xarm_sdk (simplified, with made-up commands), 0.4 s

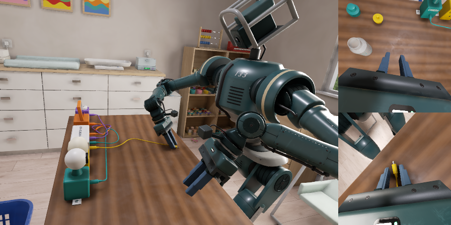R 283 -115 17, -45 33 -83, 59 81 0, 26. L 411 327 136, 56 -12 -82, -22 -98 0, 26. Base. Camera 641 738 476, -33 -89 -32, -94 32 9
right.set_servo_cartesian([282.9, -114.9, 16.8, -180.0, -33.8, 143.9])
right.set_gripper_position(201)
left.set_servo_cartesian([411.1, 326.9, 136.1, -180.0, -35.2, -12.5])
left.set_gripper_position(204)
base.move(0.0, 0.0, 0.0)

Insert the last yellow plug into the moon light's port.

right.set_servo_cartesian([283.1, -114.6, 13.5, -180.0, -33.8, 143.9])
right.set_gripper_position(0)
